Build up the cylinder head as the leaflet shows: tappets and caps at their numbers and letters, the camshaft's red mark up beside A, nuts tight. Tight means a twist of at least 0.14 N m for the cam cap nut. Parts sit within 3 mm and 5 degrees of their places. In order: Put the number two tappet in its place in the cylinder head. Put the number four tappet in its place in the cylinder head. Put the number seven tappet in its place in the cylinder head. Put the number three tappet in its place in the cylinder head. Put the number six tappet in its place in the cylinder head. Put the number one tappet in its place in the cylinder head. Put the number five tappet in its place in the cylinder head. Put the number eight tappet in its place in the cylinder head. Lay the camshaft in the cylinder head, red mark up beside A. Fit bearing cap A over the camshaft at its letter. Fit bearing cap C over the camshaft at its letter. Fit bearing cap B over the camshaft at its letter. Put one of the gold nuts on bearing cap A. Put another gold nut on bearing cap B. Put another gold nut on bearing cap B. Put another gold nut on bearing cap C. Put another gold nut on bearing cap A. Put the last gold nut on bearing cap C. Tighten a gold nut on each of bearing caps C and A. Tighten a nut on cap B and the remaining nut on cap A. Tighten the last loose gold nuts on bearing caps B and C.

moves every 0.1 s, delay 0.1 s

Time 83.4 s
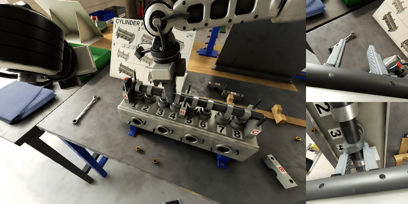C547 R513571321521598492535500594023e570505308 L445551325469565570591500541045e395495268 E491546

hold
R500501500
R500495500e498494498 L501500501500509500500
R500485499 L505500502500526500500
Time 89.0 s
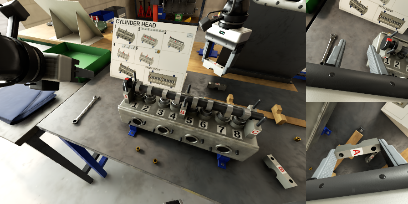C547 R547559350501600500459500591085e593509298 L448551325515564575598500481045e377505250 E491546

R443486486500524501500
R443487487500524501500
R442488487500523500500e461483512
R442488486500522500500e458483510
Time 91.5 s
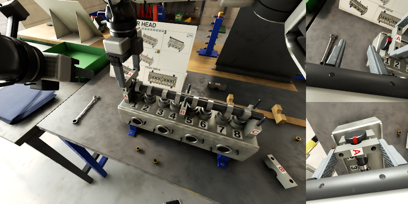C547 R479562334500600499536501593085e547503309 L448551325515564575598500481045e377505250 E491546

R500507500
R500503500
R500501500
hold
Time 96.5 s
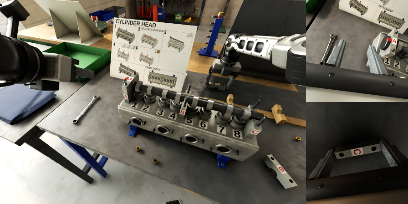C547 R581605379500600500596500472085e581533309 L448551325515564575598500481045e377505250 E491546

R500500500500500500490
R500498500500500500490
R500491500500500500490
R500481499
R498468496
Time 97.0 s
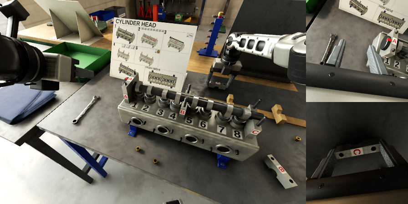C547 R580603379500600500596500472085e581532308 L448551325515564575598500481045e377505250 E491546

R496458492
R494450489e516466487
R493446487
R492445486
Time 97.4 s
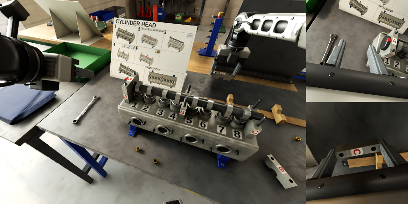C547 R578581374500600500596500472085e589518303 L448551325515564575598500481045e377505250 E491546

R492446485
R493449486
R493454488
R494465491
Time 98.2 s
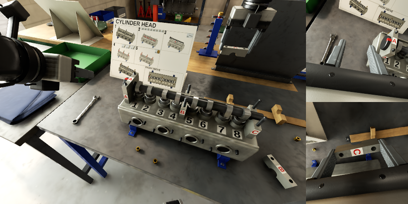C547 R574553367500600500596500472085e592505297 L448551325515564575598500481045e377505250 E491546

B500500499
B500500493
B500500480
R501500500 L501500500 B500500464
R502500500 B500500451
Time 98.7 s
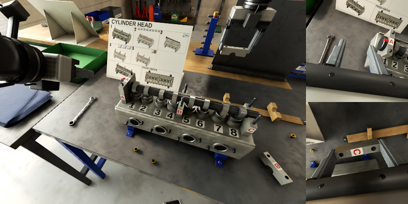C547 R574553367500600500596500472085e591505299 L448551325515564575598500481045e377505248 E491546

R502500499 B500500440
L501500500 B500500432
B500500427
R501499500 B499500426
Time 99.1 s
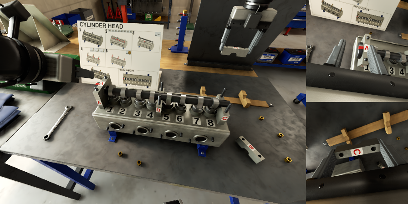C547 R574554367500600500596500472085e592505297 L449551325515564575598500481045e377505250 E491546

B500500427
B500500432
B500500440
R499500500 B500500450
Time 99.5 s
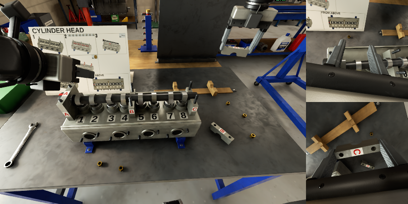C547 R575553367500600500596500472085e590505299 L449551325515564575598500481045e377505248 E491546

R499500500 B500500463
L499500500 B500500478
R498500501 B498500492
L498500499 B487500499
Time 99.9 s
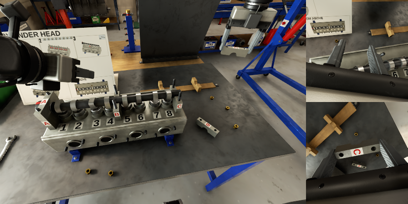C547 R574554367500600500596500472085e592505298 L448551325514564575598500481045e377505250 E491546

B472500501
B459500501
B457500501
B464500501
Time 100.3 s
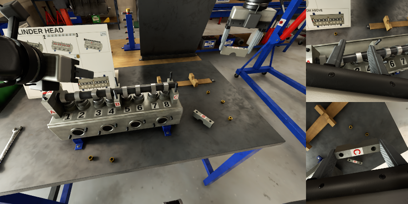C547 R574554367500600500596500472085e591505300 L448551325515564575598500481045e377505253 E491546

B481500500
R499501502
hold
L500501502
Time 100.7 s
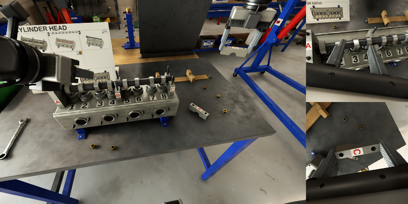C547 R574554367500600500596500472085e592505297 L448551325515564575598500481045e377505249 E491546

hold
hold
hold
R491499497500496500500
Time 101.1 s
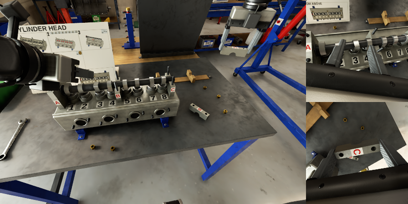C547 R574554367500600500596500472085e592505298 L448551325515564575598500481045e377505250 E491546

R482498492500490500500
R471497489500481500500
R464497486500473500500
R460498485500466500500
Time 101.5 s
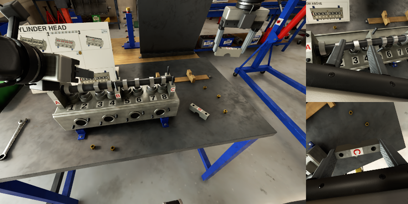C547 R563553363500600500600500497085e592504297 L448551325515564575598500481045e377505250 E491546

R461497485500461500500
R463498485500459500500
R464498486499458500500
R465497486499458501500e489496505
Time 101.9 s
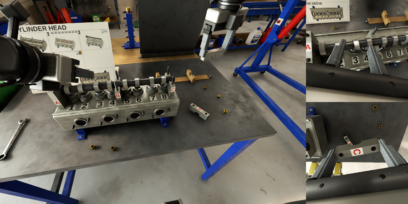C547 R547552357501600500584499554085e589503299 L448551325515564575598500481045e377505250 E491546

R465497487500458501500e489495504
R465498486500459500500
R464499486500459500500
R462499485500459500500
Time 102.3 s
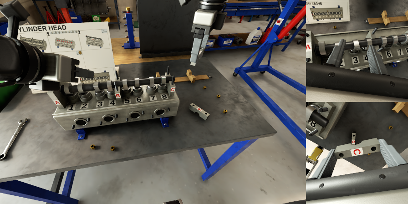C547 R532551351500600500538500593085e583502301 L448551325515564575598500481045e377505250 E491546

R460500485500461500500
R461502485500468500500
R466505487500475501500
R478508491500485501500
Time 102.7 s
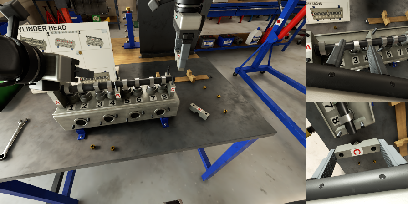C547 R517551345501600501494499600085e577502304 L448551325515564575598500481045e377505250 E491546

R489510496500493500500
R496507498
hold
hold
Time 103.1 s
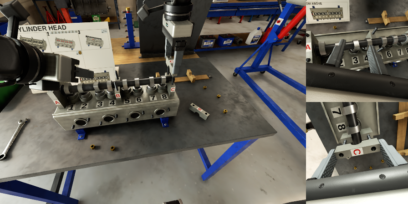C547 R513555343500600501483499599085e574503306 L448551325515564575598500481045e377505250 E491546

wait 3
R501499501
Re500497499
hold
hold
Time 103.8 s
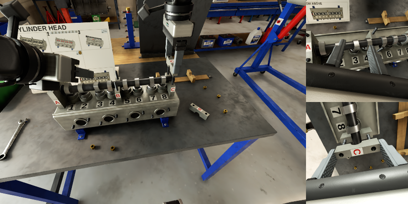C547 R513555344500600501484500599085e574503306 L448551325515564575598500481045e377505250 E491546

hold
R499503500500499500500
R499505500
R499507499
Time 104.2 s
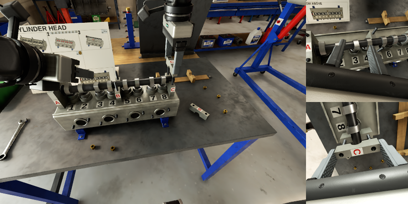C547 R513555344500600501483499599085e574503306 L448551325515564575598500481045e377505250 E491546

R500509500
R500511500
R500514500
R500514500
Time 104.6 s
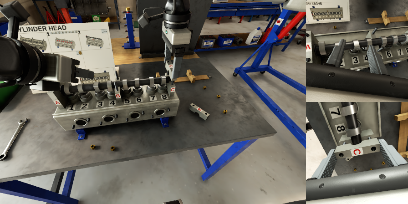C547 R513560343500600501483499599085e574505306 L448551325515564575598500481045e377505250 E491546

R500513500
R500510500
R500507500
R500504500
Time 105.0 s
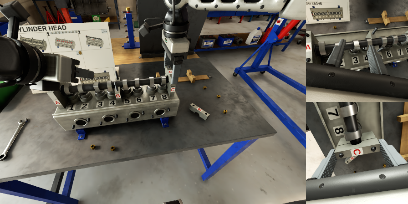C547 R513565343500600501483500599085e575507307 L448551325515564575598500481045e377505250 E491546

hold
hold
R500501500500500500515
hold
hold
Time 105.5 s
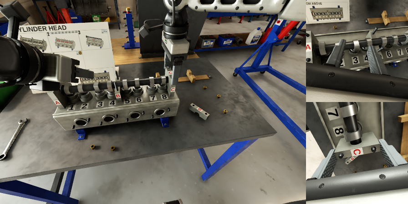C547 R513565343500600500483500599098e575507307 L448551325515564575598500481045e377505250 E491546

hold
R500494500 L500504496499501500500
R500484500500502500500 L499512490497503501500
R504478499500507500500 L497523480491507502487
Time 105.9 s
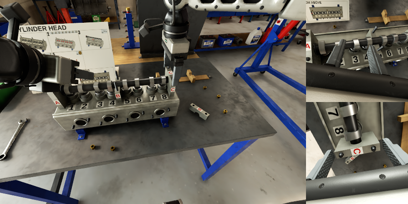C547 R513564343500600500483500599100e575507307 L448552324515565574598500480045e377506250 E491546

R512478498500514500500 L496533471485512504500
R522485496500524501500e519490488 L497540464480517507500
R532495493500533500500e527493485 L496545461477520509500
R536505492500540500510e530498484 L496549463478520510500
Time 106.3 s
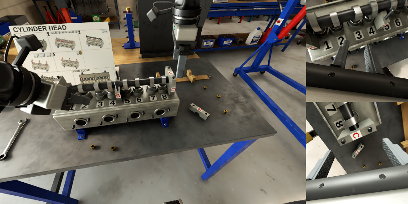C547 R521556342500600500517500599100e582503302 L447569309523584549590501457032e374511245 E491546

R535511493500544500500e530502484 L495554468481517510500
R532514493499546500500e526504485 L496555476487512508500e502517517
R529517494499547500500e523505487 L497553486494506504500e499528513
R524521495500547500500e519506489 L498546493e498530509
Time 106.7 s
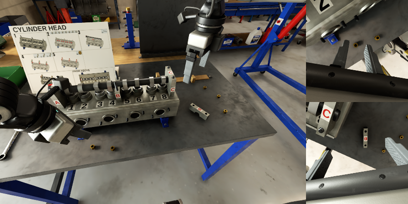C547 R535562339500600500574500567110e593504296 L445592299520594528581500441032e374518250 E491546

R521524495500547500500e516507491 L499534497
R518527496500547500500e513508493 L500521499
R515530497500547500500e510508495
R512532497500547500500e507509497 L500501500
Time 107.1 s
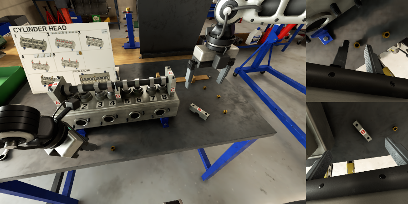C547 R543574337500600500600500504110e599507293 L445603298520594527581500441032e374524253 E491546

R510535498500547500500
R508538498500545500500e504518503
R505541499500542500500e503521505
R503539499500534500500e499516506
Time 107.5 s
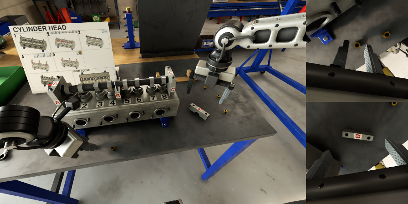C547 R546590336500600500582500442110e601514293 L445602298520594528581500442032e374524252 E491546

R502532500500522500500e497513506
R501521500500512500500e500511503
R500509500e501507501
hold
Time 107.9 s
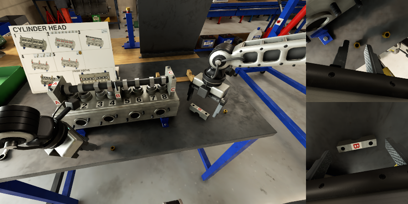C547 R547599336500600500567500426110e600518295 L445602298520594528581500442032e374524252 E491546

hold
R500500500
R499503500
R499509500
R499513500
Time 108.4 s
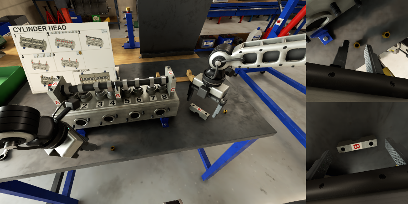C547 R547599336500600500567500426110e600519295 L445602298520594528581500442032e374524252 E491546

R499513500500501500500
R499510500
R500506500
R500503500500500500460
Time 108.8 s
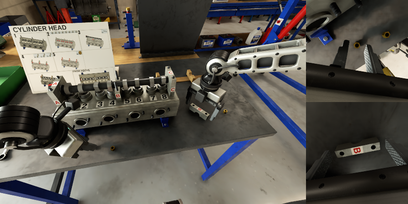C547 R546604336500600500566500425110e599521297 L445602298520594528581500442032e374524252 E491546

R500502500500500500460
R500501500500500500460
R500500500500500500490
R500495500500499500490
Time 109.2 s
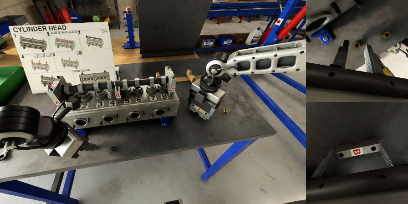C547 R546605336500600500566500425085e599521297 L445602298520594528581500442032e374524252 E491546

R500484500500498500490
R499469500500493500500
R498455500500485500500
R496447500500478500500
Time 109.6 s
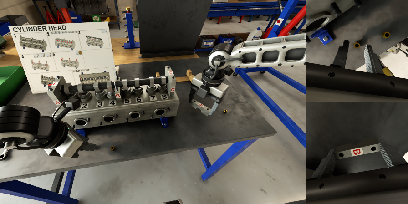C547 R546596336500600500572500430085e600519295 L445602298520594528581500442032e374524252 E491546

R493443500500472500500e499478494
R489443500500467500500
R485445500500464500500
R480449500499462500500
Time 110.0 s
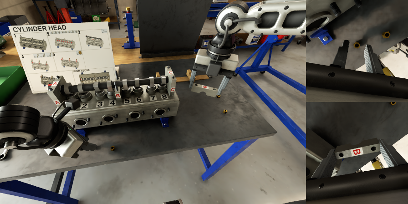C547 R543572336500600501594500467085e601510293 L445602298520594528581500442032e374524252 E491546

R475453500500461500500
R470458500500460500500
R464465500500460500500e472483512
R459473500500460500500e467485514
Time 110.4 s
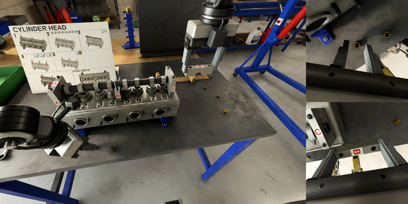C547 R529551336500600500595500531085e590502297 L445602298520594528581500442032e374524252 E491546

R454481500500460500500e463489516
R451489500500460500500
R448496500500460500500
R447501500500460501500 L500501500
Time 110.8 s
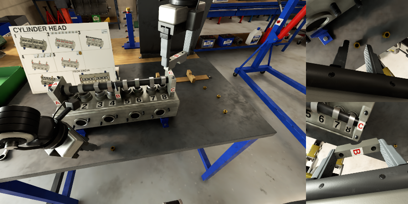C547 R512546336500600500567500574085e578499302 L445602298520594528581500442032e374524252 E491546

R446505500500461501500
R444506500501463501500
R442507500501465500500
R443509500500470500500
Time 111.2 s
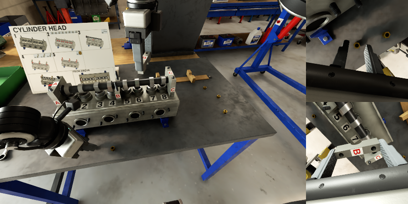C547 R488548336500600500517500599085e557501308 L445603298520594528581500442032e374524253 E491546

R447511500500476501500
R459512500501483501500
R476513501501491501500
R490511501501496500500
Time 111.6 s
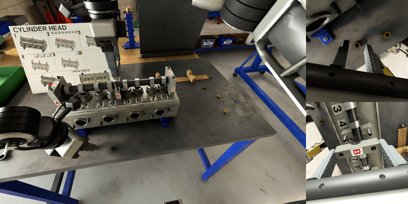C547 R468553336500600500485500599085e536506309 L445603298520594528581500442032e374524253 E491546

R498505501500499500500
hold
hold
hold
R501502500
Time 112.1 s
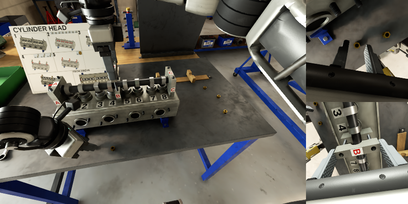C547 R467555336500600500483500599085e533507309 L445603298520594528581500442032e374524253 E491546

R501505499
R501508500500501500500
R500509500
R500511500
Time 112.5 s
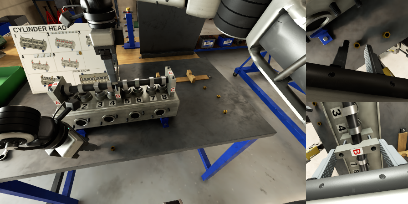C547 R467558336500600500484500599085e534509309 L445603298520594528581500442032e374524253 E491546

R500513500
R500514500
R500513500
R501511500e502500500
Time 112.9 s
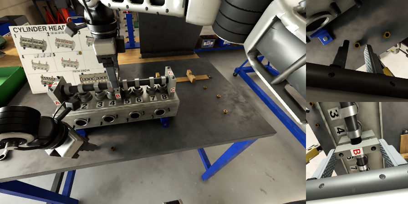C547 R467564336500600500484500599085e534511310 L445603298520594528581500442032e374524253 E491546

R500507500e501501500
R500503500e501501500
hold
hold
